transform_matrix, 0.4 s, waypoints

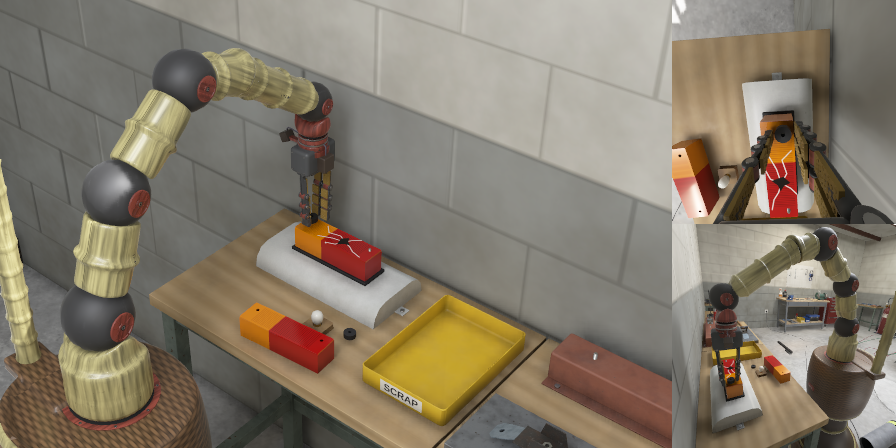R 649 122 136, -1 0 -100, 100 9 -1, 34. Camera -635 -1319 1460, 56 60 -57, 73 -68 0
matrix: -0.090 0.996 -0.007 0.649 0.996 0.090 -0.001 0.122 0.000 -0.007 -1.000 0.136; gripper: 0.034

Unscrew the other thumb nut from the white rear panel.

matrix: 0.772 0.636 -0.002 0.646 0.636 -0.772 -0.003 0.119 -0.004 0.001 -1.000 0.135; gripper: 0.000
